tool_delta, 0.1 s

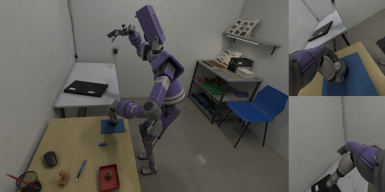R -295 292 1552, -70 67 -23, -50 -23 84, 96, tips 15 -12 123, 21 106 124, 4 106 125, -13 107 122. L -169 803 978, 0 100 -1, 44 -1 -90, 51, tips 15 -13 124, 24 -79 125, 6 -79 125, -10 -44 56. Base. Camera 847, 5 50 87, 100 -10 0

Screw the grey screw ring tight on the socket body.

R501500500 L501500505500501548485t502470494i499513498m500512498r500501500 B500500500
